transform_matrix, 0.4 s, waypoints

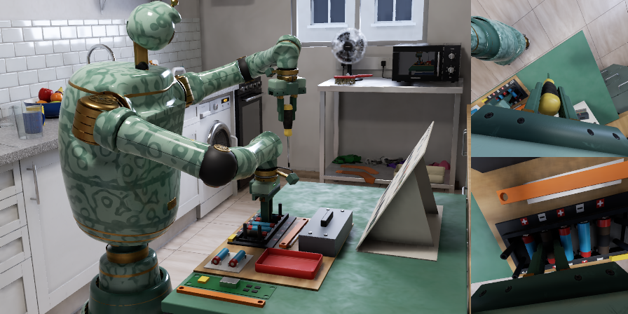R 425 38 27, 0 0 -100, -9 -100 0, 17. L 430 310 274, -3 5 -100, 78 63 1, 29. Base. Camera 768 -1375 568, -28 93 -24, 96 28 -3
right matrix: 0.996 -0.087 -0.001 0.425 -0.087 -0.996 0.005 0.038 -0.001 -0.005 -1.000 0.027; gripper: 0.017
left matrix: -0.631 0.775 -0.029 0.430 0.774 0.632 0.045 0.310 0.053 0.006 -0.999 0.274; gripper: 0.029
base: 0.000 0.000 0.000

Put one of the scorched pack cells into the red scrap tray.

right matrix: 0.997 -0.078 -0.002 0.426 -0.078 -0.997 0.004 0.038 -0.003 -0.004 -1.000 0.045; gripper: 0.000
left gripper: 0.019
